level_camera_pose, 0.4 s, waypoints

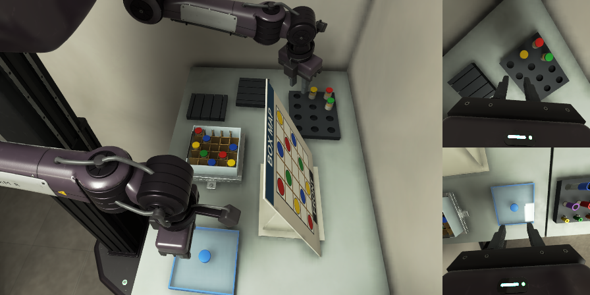R -94 566 203, -1 100 0, -11 0 -99, 46. L 192 616 668, 15 98 12, 65 -1 -76, 32. Base. Camera 708, -4 80 59, 100 5 0
R476641301499600500489500401046 L548654417515598512565499424032 B500500500

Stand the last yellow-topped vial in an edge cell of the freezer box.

R476641301500600500489500401046 L561658423513598515577499436032 B499501500
